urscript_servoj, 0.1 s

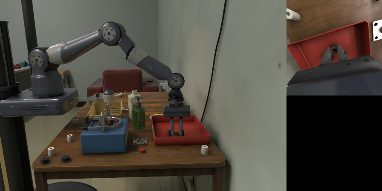R joints 14 78 44 -10 57 82, 663 -186 33, 0 -15 -99, -100 0 0, 22. Torso joints 537. Base. Camera 505 -1097 414, 2 97 -23, 100 -2 -2
servoj([0.2468, 1.3544, 0.7633, -0.1798, 0.9913, 1.4252])
rq_move(204)
set_torso([0.537])
set_base([0.000, 0.000, 0.0000])

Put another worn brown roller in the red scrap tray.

servoj([0.2475, 1.3560, 0.7651, -0.1801, 0.9887, 1.4251])
rq_move(172)
set_base([0.000, 0.000, 0.0002])
